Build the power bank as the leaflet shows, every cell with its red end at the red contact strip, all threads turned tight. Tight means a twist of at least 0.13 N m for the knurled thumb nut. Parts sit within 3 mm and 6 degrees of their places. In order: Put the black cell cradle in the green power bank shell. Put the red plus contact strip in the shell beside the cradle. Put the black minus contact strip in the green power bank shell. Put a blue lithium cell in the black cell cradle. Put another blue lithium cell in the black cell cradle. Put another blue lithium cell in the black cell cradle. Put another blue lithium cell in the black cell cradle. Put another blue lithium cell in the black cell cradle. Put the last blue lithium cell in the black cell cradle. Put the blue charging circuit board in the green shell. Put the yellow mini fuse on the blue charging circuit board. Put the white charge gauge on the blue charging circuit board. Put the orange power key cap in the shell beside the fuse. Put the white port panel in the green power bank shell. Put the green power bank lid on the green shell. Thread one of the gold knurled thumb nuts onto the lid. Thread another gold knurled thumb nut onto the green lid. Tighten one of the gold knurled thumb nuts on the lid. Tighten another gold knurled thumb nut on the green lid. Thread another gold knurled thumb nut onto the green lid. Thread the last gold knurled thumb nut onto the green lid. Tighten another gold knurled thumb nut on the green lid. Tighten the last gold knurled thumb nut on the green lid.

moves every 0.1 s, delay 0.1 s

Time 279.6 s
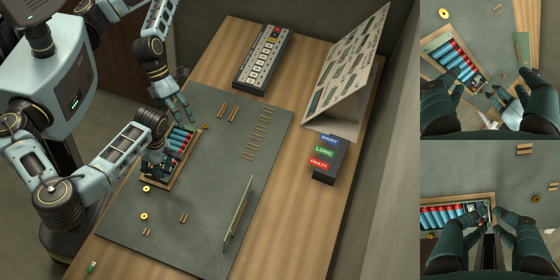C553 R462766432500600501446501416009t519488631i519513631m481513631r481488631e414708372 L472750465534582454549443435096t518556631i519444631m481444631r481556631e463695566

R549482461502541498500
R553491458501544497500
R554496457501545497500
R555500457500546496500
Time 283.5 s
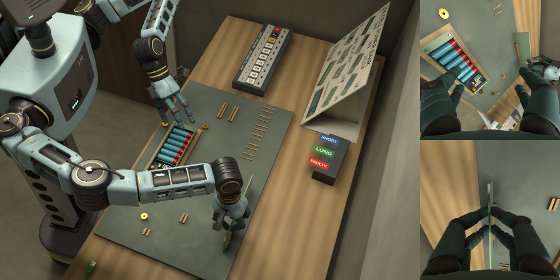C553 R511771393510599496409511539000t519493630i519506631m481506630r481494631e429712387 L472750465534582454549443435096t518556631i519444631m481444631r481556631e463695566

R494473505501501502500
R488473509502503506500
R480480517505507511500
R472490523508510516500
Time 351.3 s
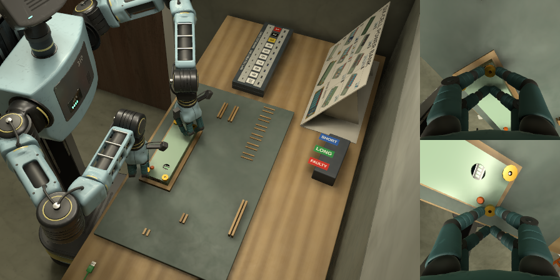C553 R444779441500600500485500401013t519486631i519515631m481506627r481494627e414721371 L479779480501600500541500409013t519515630i519485630m481493627r481506627e469702552

R504499511500568500500i502483493 L497500510500568501500
R507499509500568500500i502483493 L500500510500568501500
R508499508500568500500i502483493 L502500510500569500500
R509499505500569499500t500509497i502483492 L504500509500569500500t500492497i500517493e499504508
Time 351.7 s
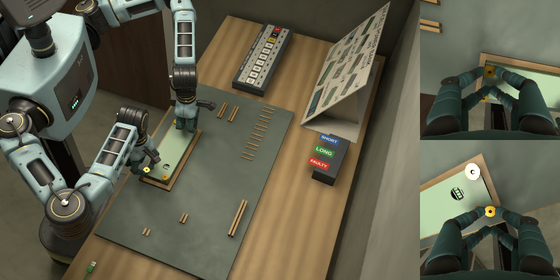C553 R446779444499600500416500446013t519486630i519515631m481506627r481494627e417722373 L479779484500600500459500409013t519514630i519485631m481493627r481506627e469705557

R510499503500569499500i502483492 L505500508500569500500
R510499501500568500500i502483492e505499505 L507500506500568500500
R510499499500568500500i502483493e504498504 L508500504500568500500
R509499496500568500500i502483493 L509500502500568500500
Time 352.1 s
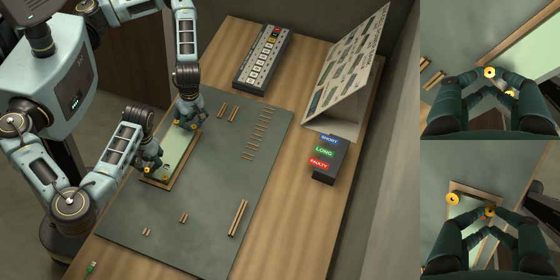C553 R450779445500600500404500528013t519486631i519515631m481506627r481494627e419722375 L482779486500600500404500471013t519514630i519485631m481493627r481506627e468706559

R509499494500568500500i502483493 L509500500501568500500
R507499492500568500500i502483493 L509500498501568500500
R505499491499568500500i502483493 L508500496500569500500e502502494
R503499490499568500500i502483493 L507500494500569500500
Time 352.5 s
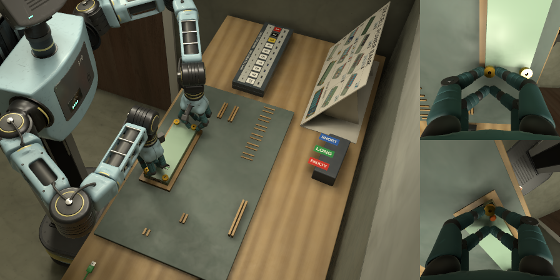C553 R453779442500600500457500590013t519485631i519515631m481506627r481494627e418723374 L485779486500600500415500553013t519514630i519485631m481493627r481506627e469708559

R501499490500565500500i502484493 L506500493500565500500
R499499493500545500500i502484493m500495498r500505498 L503500494500545500500
R499499497500522500500i502484493
Ri502484493
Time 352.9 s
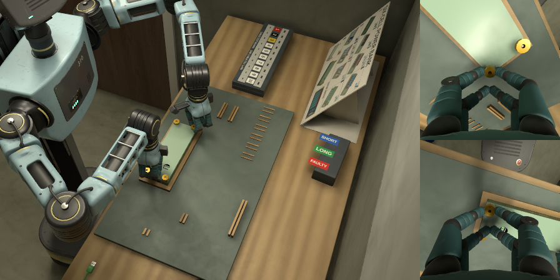C553 R453779439500600500516500599013t519485631i519515631m481506627r481494627e416724373 L487779484500600500460500592013t519515630i519486630m481493627r481506627e469709557

R499499500500501500500i502484493
Ri502485493
Rt500507498i502488496m500497499r500503499 Lt500493498i501512495m500504498r500495498
R499499501500497500500t500502500i501496499m500499500r500501500 L499500501501497500500t500498499i500504498m500501499r500498499
R499499502500493500500t500499500i500501500m500501500r500499500 L498500501501493500500t500501500i500499500m500499500r500501500
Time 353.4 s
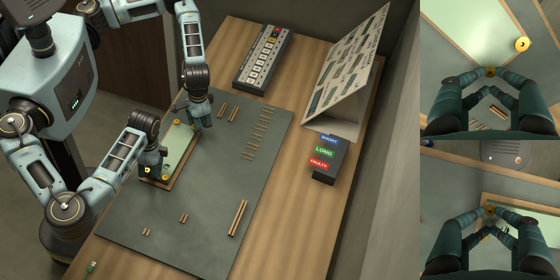C553 R453779439500600500515500599015t518484632i519515631m481507628r481493628e416724372 L487779484500600500459500591015t519516630i519485630m481493628r481506628e469709557

R499498503500484500500t500497500i500503500m500503500r500497500 L498498503500483500500t500503500i500497500m500497500r500503500
R499498505500473500500t500495500i500505500m500505500r500495500e504497503 L497497504500472500500t500504500i500497500m500497500r500504500
R498497508500456500500e505495503 L495496506500456500500m500497500
R496497510500442500500t500498500i500502500m500505501r500495501e506495504 L493496507500443499500t500501500i500498500m500495501r500506501
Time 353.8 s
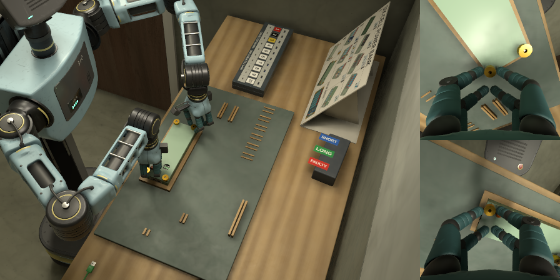C553 R453778441500600500476500597024t518479632i519520631m481511628r481489628e417723373 L486779485500600500427500568021t519519630i519482630m481489628r481510628e469708558

R494498510500434500500m500506502r500494502 L491496506500434499500m500493502r500508502
R493498509500431500500m500507503r500493503 L489497504500431499500t500500501i500498501m500493503r500508503
R491499508500431500500m500506502r500494502 L488499502500430500500t500501500m500494502r500507502e498493502
R490499506500430500500 L488500500500430500500t500501500m500495501
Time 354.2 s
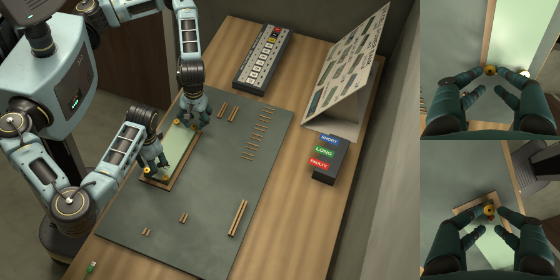C553 R451778444500600500416500555024t518480632i519520631m481517630r481483630e419722375 L483778486500600500400500500023t519520631i519480631m481483630r481517630e468706559

R488500503500430500500m500503501r500497501 L489500497500430500500t500501500m500497501r500503501
R488500501500430500500i500501500e498497498 L490499494500430500500
R488500498500431500500e495496495 L491499492500430500500e501494492
R489499496500431500500e493497494 L492499491500430499500e501492490
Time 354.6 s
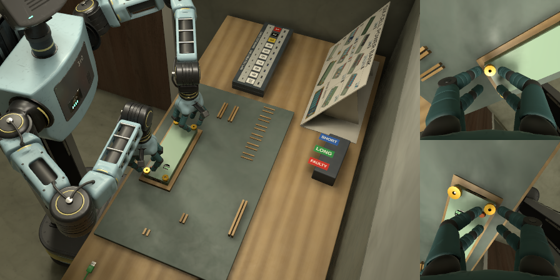C553 R447778445500600500404500472025t518480632i519521631m481520631r481480631e418722374 L479778485500600500435500424025t519520631i519479631m481480631r481520631e468704558

R490499494500430500500e491498493 L495500491500430499500e501492489
R491500492500430500500e490499492 L497500490500430499500e501494488
R494500491500430500500e490498492 L500499489499429500500e501495487
R496500490500431500500 L502499489499429500500e501495487
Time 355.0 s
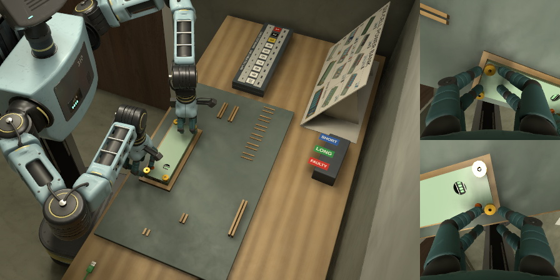C553 R444778442500600500470500405025t518480632i519521631m481520631r481480631e415721372 L479778480500600500528500404025t519521631i519479631m481480631r481520631e468702554

R498500489500431500500 L504499490500430500500e501495487
R500499489500430500500 L506500492500430499500e500493488
R503499490500430500500 L508500494500430499500
R505499491500430500500 L509499496500430499500
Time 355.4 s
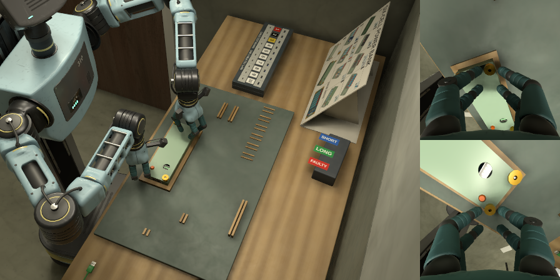C553 R444778438500600500553500415025t518480632i519521631m481520631r481480631e411720369 L481778477500600500592500460025t519521631i519479631m481480631r481520631e468699549

R507500493500430500500 L510499499500430500500
R508500494500430500500 L510499501500430500500
R509500497500430500500 L510500503500430500500
R510499499500430500500e505497503 L509500505500430499500e497491498
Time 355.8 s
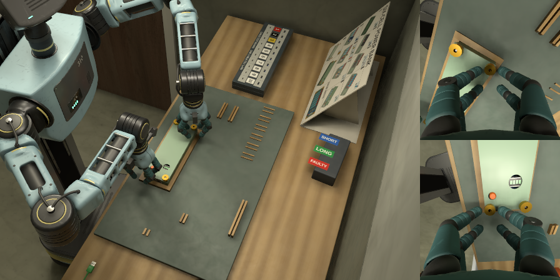C553 R447778436500600500597500476025t518480632i519521631m481520631r481480631e411721369 L485778477500600500594500535025t519521631i519479631m481480631r481520631e468698548

R510500502500431500500e507496505 L508501507500430499500e497491499
R509501503500435500500 L506501509500434499500e497491499
R506501503500454500500 L504502507500455500500e498495500
L501500504500478500500
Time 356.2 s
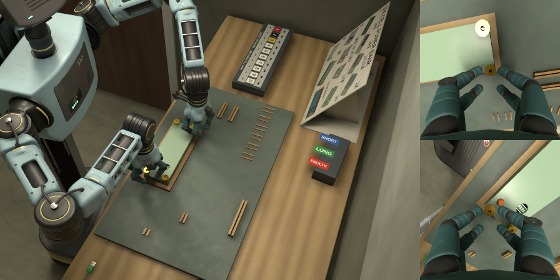C553 R451778436499600500586500551025t518480632i519521631m481520631r481480631e413720370 L487779480500600500542500591025t519521631i519479631m481480631r481520631e467694548

R500499501500493499500
L499499500
hold
Rt500506500i500495500m500495500r500505500 Lt500496501i500506500m500505500r500495500
